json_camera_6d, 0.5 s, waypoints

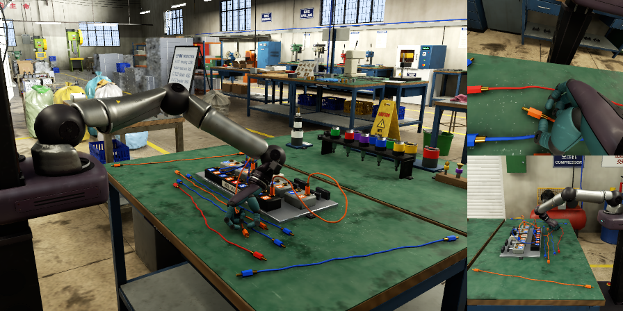R 29 214 1091, 9 99 -13, -98 6 -21, 9, tips 18 30 106, 18 64 108, 7 44 74, -10 40 66, -21 39 59. Base. Camera 510, 0 -96 -27
{"arm": {"position": [0.029, 0.214, 1.091], "rotation": [0.200, -0.149, -0.969, -0.976, 0.058, -0.210], "gripper": 0.009, "thumb": [0.018, 0.030, 0.106], "index": [0.018, 0.064, 0.108], "middle": [0.007, 0.044, 0.074], "ring": [-0.010, 0.040, 0.066], "little": [-0.021, 0.039, 0.059]}, "base": [0.000, 0.000, 0.000]}

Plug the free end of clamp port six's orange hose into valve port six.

{"arm": {"position": [0.029, 0.225, 1.092], "rotation": [0.198, -0.148, -0.969, -0.976, 0.058, -0.208], "gripper": 0.005, "thumb": [0.018, 0.035, 0.106], "index": [0.019, 0.059, 0.108], "middle": [0.006, 0.044, 0.074], "ring": [-0.010, 0.040, 0.066], "little": [-0.021, 0.039, 0.059]}, "base": [0.000, 0.000, 0.000]}
